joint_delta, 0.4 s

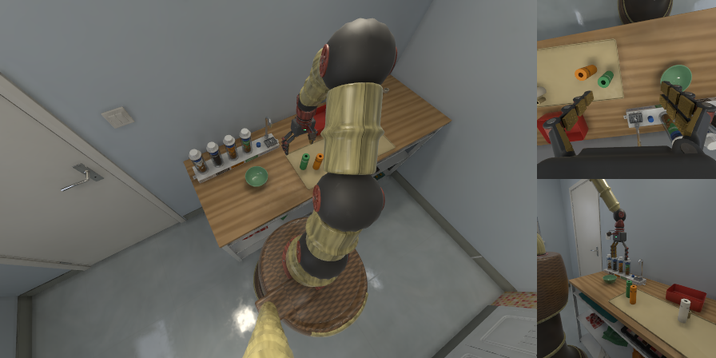R joints 29 15 28 101 0 37 -23, 485 -258 277, -1 0 -100, 11 99 0, 127. Torso joints 402. Base. Camera 33 156 1055, 42 -23 -88, -48 -88 0

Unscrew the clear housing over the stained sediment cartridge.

R403535490457506518752444 B500500500
